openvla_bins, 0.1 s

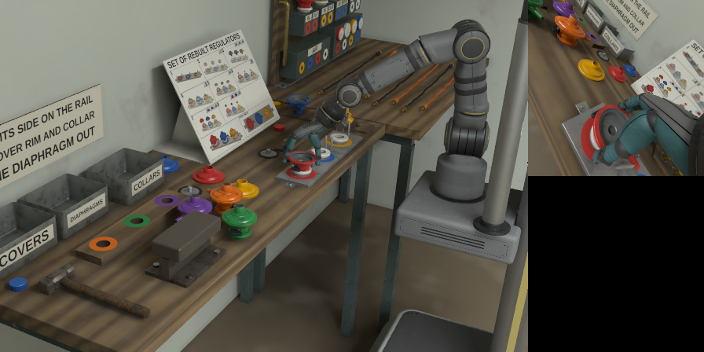R 101 -41 1980, -4 93 36, -99 -10 14, 69, tips 12 0 105, 20 88 105, 5 76 106. Base. Camera 850, 4 -90 -42

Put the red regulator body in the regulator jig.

128 128 128 128 128 128 181 128 126 128 128 129 128 128 129 128 128 128 128
